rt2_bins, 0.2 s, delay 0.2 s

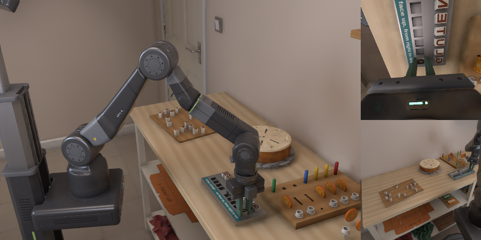R 580 -243 35, 0 0 -100, 96 29 0, 19. Base. Camera 340 -1179 802, 5 91 -42, 100 -7 -4

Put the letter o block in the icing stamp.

0 128 128 129 128 128 128 176 128 128 128
